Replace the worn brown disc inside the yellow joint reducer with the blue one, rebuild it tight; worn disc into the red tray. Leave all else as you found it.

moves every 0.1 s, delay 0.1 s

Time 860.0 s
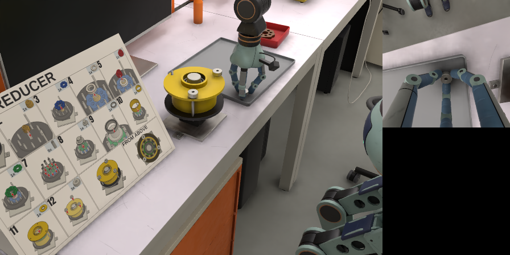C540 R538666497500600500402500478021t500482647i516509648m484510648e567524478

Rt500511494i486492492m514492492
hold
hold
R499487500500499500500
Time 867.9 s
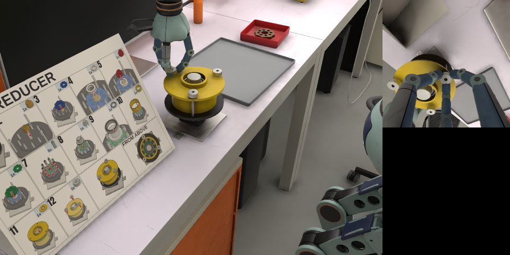C540 R487636475500600500529500596019t500483646i515508646m485509646e558525460

R500500501500556500500
R500500500500555500500
R500500500500553500500
R500500500501544500500
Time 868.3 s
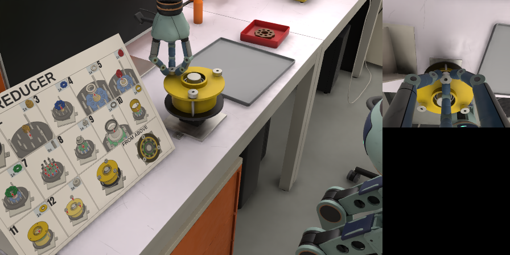C540 R488636475500600499590500543019t500483646i515508646m484509646e558525461

R500499500501532500500
R500500500500517500500
hold
R500499500500501500500
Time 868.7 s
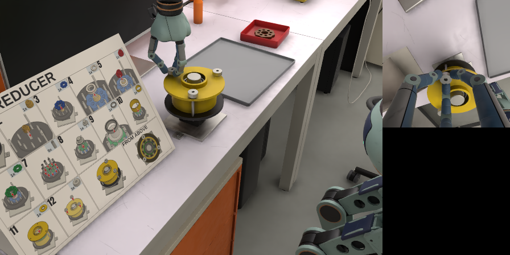C540 R488636475500600500600500505019t500483646i515508646m484509646e558525461

Rt500508496i492496496m508493495
Ri491495496m509493495
R500500501500499500500t500507497i493496497m507494496
R500500500500497500500t500502499i497498499m503498499
R500500500500493500500t500499500i501500500m499500500
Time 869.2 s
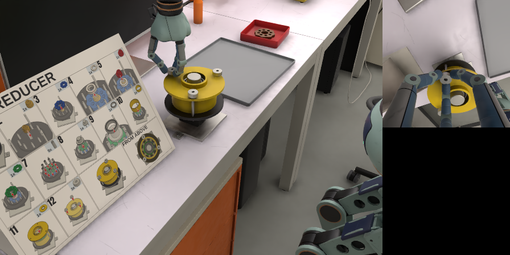C540 R488636475500600500600500506019t500483646i515508646m484509646e558525461

R500500500500483500500t500497500i503501500m498502500
R500499500500471500500t500497500i503501500m497502500
R500499500500458500500
R500500500500448500500m499501500
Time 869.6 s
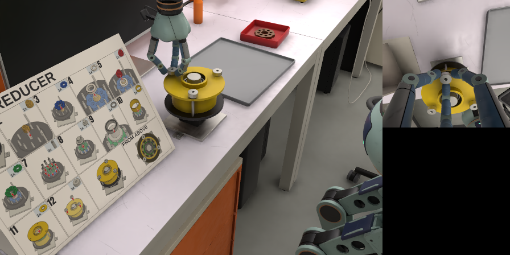C540 R488636475500600500593500538025t500479646i517509647m481510647e558525461

R500500500500444500500t500499500i501501500
R500500500500443500500i501501500
R500500500500443500500
R500500500500443500500i501501500
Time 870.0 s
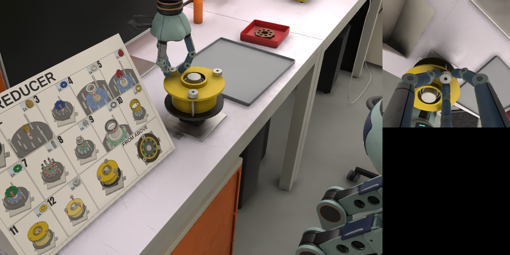C540 R488636475500600500534500594027t500478646i519510647m481511647e558525460

R500500500500442500500
R500500500500444500500
R500500500500444499500
R500500500500443499500
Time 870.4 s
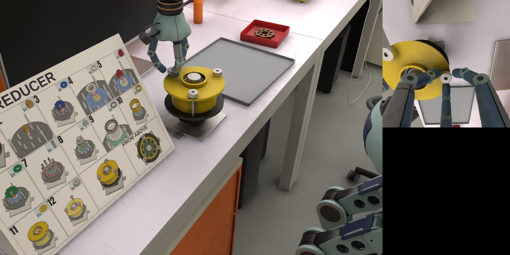C540 R488636475500600500452500588028t500478646i519511647m481511647e558525460

R500500500500443500500
R500500500500443500500
R500500500500443500500
R500500500500443500500
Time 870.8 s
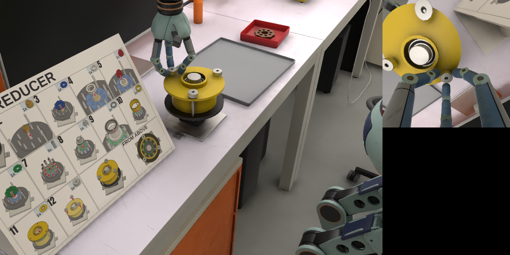C540 R488636475500600500402500521028t500478646i519511647m481511647e558525461

R500500500500443500500
R500500500500443500500
R500500500500443499500
R500500500501443500500
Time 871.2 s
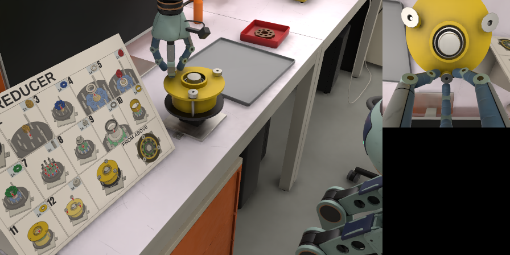C540 R488636475500600500420500440028t500478646i519511647m481511647e558525461

R500500499500443500500
R500500499500442500500
R500500500500443500500
R500500500501443500500
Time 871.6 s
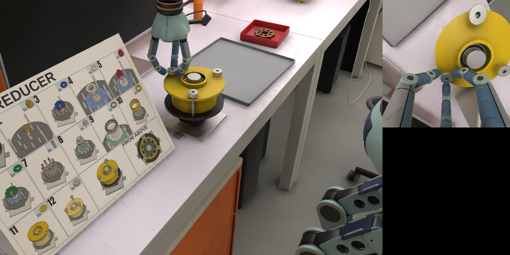C540 R488636475500600500494500400028t500478646i519511647m481511647e558525460

R500500500501444500500
R500500500500445500500
R500500501500456500500
R500500501500468500500
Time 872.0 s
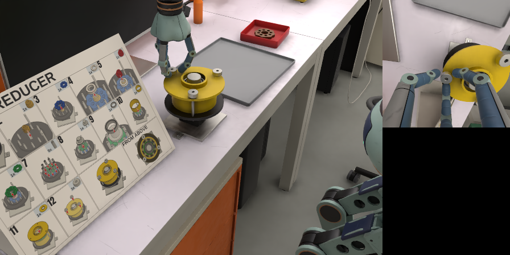C540 R488636475500600500568500427028t500478646i519511647m481511647e558525460

R500500500500483500500
R500500500500494500500
hold
hold
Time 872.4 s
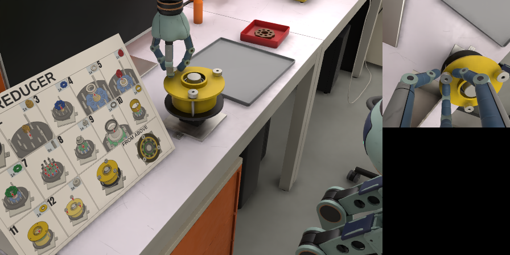C540 R488636475500600500583500444028t500478646i519511647m481511647e558525461

Rt500505500i495497500m504498500
R500500499500502500500
R500500499500505500500i495497500m504497500
R500500500500509500500t500502500i495497500m502499500
R500500500500519500500t500504498i494497497m505497497
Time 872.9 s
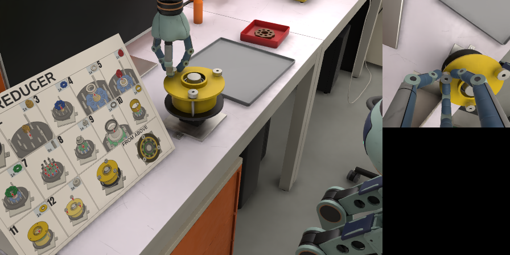C540 R488636475500600500580500440021t500482647i516509647m484510647e558525460

R500500500500530500500t500508496i489495493m510494494
R499500500500542500500t500512494i484493490m515490491
R499500500500551500500i484493491
R500499500500555500500t500511495i483492491m515489491
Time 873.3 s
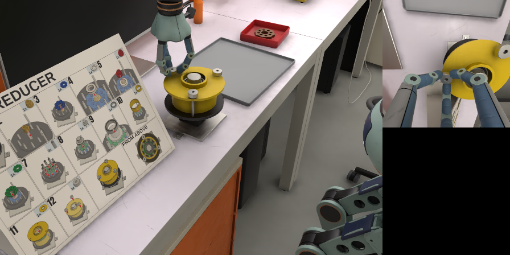C540 R488636475500600500539500408018t500484646i516508646m485510646e558525460

R499499500500556500500i483493491
R499499500500557500500
R499499500500557501500
R499499501500557501500
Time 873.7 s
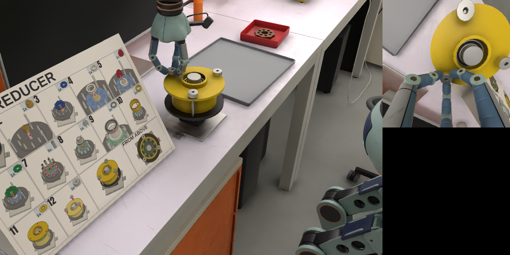C540 R488636475500600500448500414018t500484646i515507646m485510646e558525460

R499499501500557500500
R499499501500556500500
R499499501500556500500i482494491
R499499501500557501500
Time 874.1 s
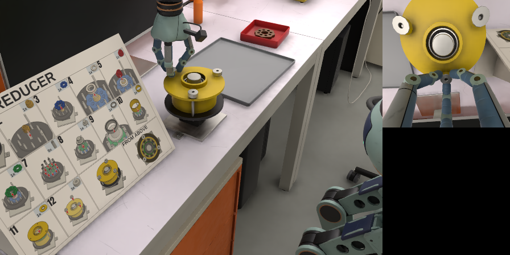C540 R488636475500600500404500472018t500483646i516507646m485510646e558525460

R500499502500558501500
R500499502500557500500i482495491m514489491
R500499502500557500500
R500499501500557500500
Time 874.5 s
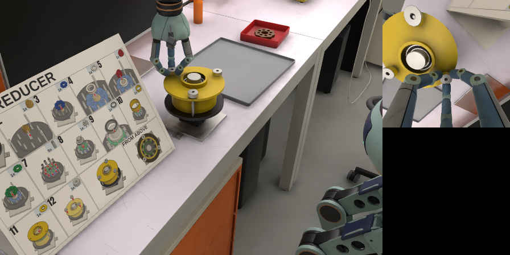C540 R488636475500600500415500553018t500483646i515507646m485509646e558525460

R500499501500557501500
R501499502500557501500
R501499501500556500500
R501499501500557500500
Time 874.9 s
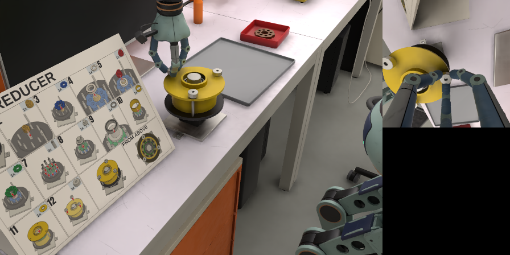C540 R487636475500600500495500600018t500483646i515508646m484509646e558525460

R501499501500557500500
R501499501500557500500
R501499500500557500500
R501499500500557500500
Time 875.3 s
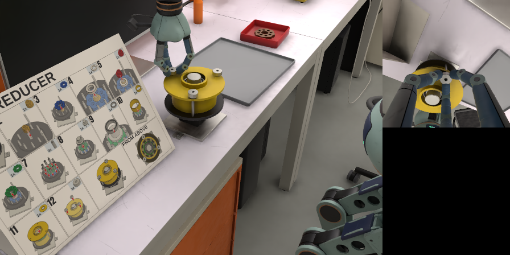C540 R487636475500600500565500576018t500483646i514508646m484508646e558525461

R501499500500554500500
R501499500500545500500
R501499500500532500500
R500499499500517500500
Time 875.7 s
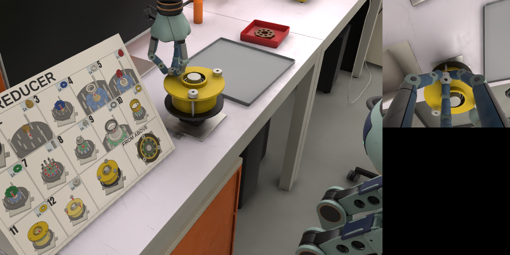C540 R488637475500600500599500514018t500483646i514508646m484508646e558525461

R500499499t500510495i486496493m513491493
Rt500508496i489497495m511493494
Rt500509496i487496494m513492494
Rt500508497i490497495m510493495
R500499500500497500500t500503499i496499498m504498498
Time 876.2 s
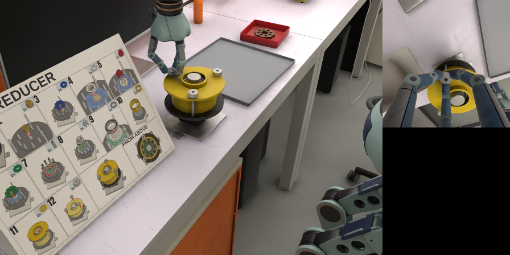C540 R488637475500600500600500505019t500483646i514508646m484509646e558525461

R500499499500493500500t500499500i501500500m499500500
R500499499501483500500t500497500i503501500m497501500
R501500500501471500500t500497500i503501500m497501500
R501500500500458500500
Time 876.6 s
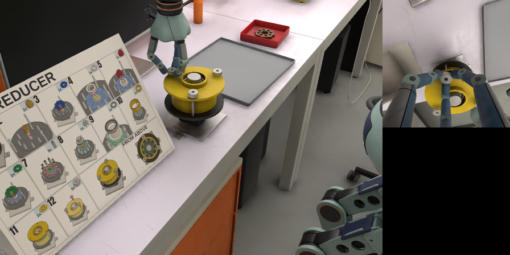C540 R487636475500600500597500523023t500481646i516509647m482509647e558525460

R500500500500448499500t500499500m500501500
R499500500500444499500
R500500500500443500500t500499500i501501500
R501500501500444500500t500499500m500501500
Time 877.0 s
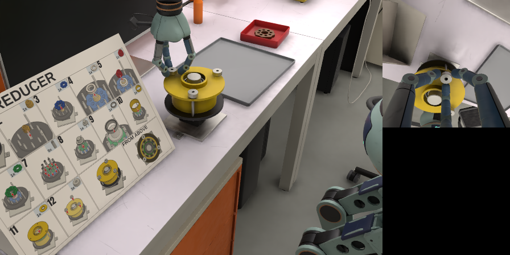C540 R487636475500600500553500585026t500479646i518510647m481510647e558525460

R500500501500443500500t500499500i501501500
R499500500500442500500t500499500
R500500500500443499500
R500500500500443499500i501500500
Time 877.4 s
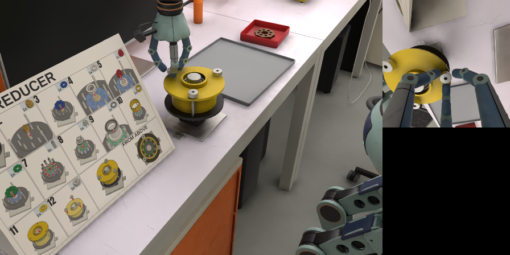C540 R488636475500600500471500596028t500478646i519511647m481511647e558525460

R500500500500443500500
R500500500500443500500
R500500500500443500500
R500500500500443499500
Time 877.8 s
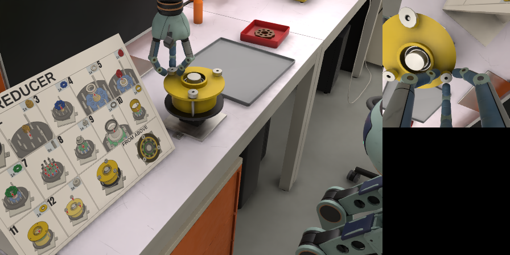C540 R488636475500600500409500541029t500478646i520511647m481511647e558525460

R500500500500443499500
R500500500500443500500
R500500500500443500500
R500500500500443500500
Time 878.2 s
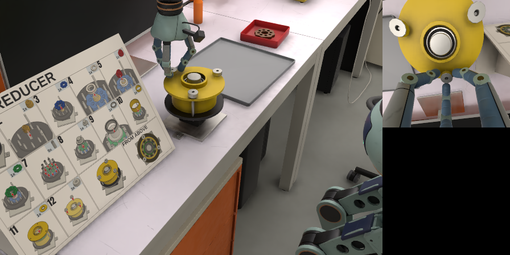C540 R488636475500600500409500458029t500478646i520511647m481511647e558525461

R500500500500444500500
R500500500500443500500
R500500500500443500500
R500500500501443500500
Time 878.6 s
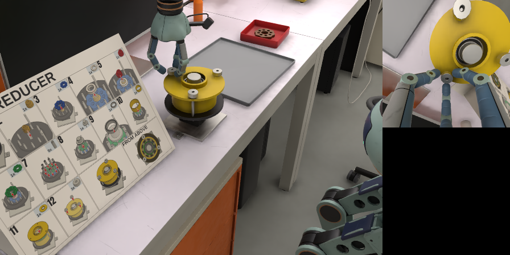C540 R488636475500600499472499404029t500478646i520511647m481511647e558525461

R500500500501444500500
R500500499500443499500
R500500500500445499500
R500500500500455500500
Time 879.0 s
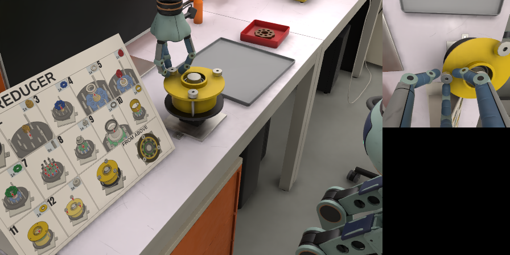C540 R488636475500600500554500416029t500478646i520511647m481511647e558525461

R500500500500468500500
R500500500500483500500
R500500500500494500500
hold
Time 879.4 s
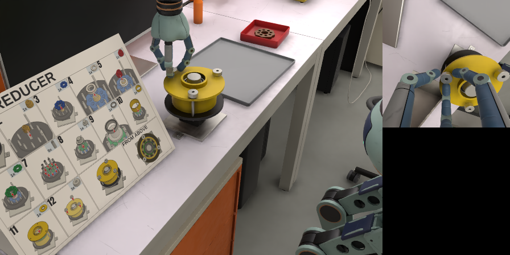C540 R488636475500600500583500444029t500478646i520511647m481511647e558525460

hold
R500500500500501500500t500505500i495498500m504498500
R500500500500502500500
R500500500500505500500m504497500
R500500500500509500500t500505500i495497500m502499500
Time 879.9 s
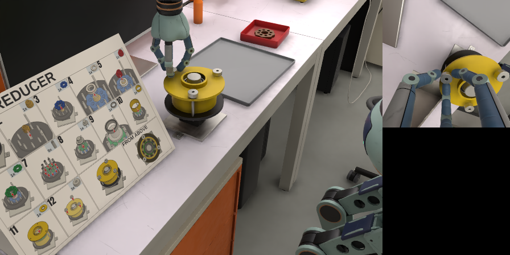C540 R488636475500600500582500443023t500481646i517510647m483510647e558525461

R500500500500519500500t500503499i496498498m504498498
R500501500500529500500t500507497i490495495m510494495
R500501500500542500500t500508495i487494493m512491493
R500500500500552500500
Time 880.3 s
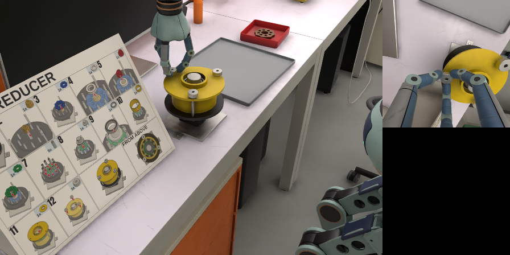C540 R488636475500600500563500423020t500483647i516508647m484510647e558525461

R500500500500556501500t500508496
R500500500500556501500t500509496i486494493m513491493
R499500500500556500500t500511495i484494491m514490491
R499500500500557500500i483493491m515489491
